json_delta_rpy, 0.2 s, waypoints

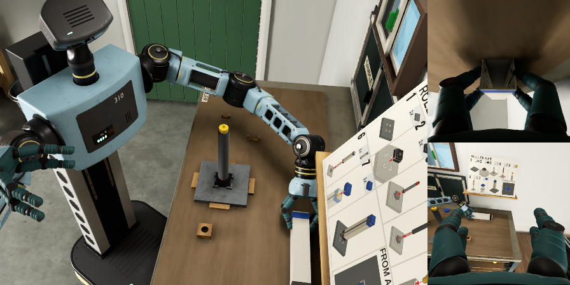R 352 -298 445, 85 49 -19, 51 -85 12, 112, tips 19 -66 131, 19 66 131, -19 66 131, -19 -66 131. L 667 158 40, 31 -55 -78, 87 49 1, 39, tips 18 27 130, 19 -29 131, -19 -29 131, -19 27 131. Base. Camera 857 -471 993, -43 55 -71, 79 61 -1

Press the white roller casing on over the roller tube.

{"right": {"position": {"x": -0.2, "y": 0.1, "z": 0.1}, "rotation": {"roll": 0.0, "pitch": -0.1, "yaw": 0.0}}, "left": {"position": {"x": -2.4, "y": 3.5, "z": 13.2}, "grip": 0.21, "thumb": {"thumb_x": 0.0, "thumb_y": -33.2, "thumb_z": -15.6}, "index": {"index_x": 0.0, "index_y": 49.6, "index_z": -29.9}, "middle": {"middle_x": 0.0, "middle_y": 49.5, "middle_z": -30.8}, "ring": {"ring_x": 0.0, "ring_y": -48.2, "ring_z": -29.7}}, "base": {"forward": 0.0, "left": 0.1, "turn_left": 0.0}}
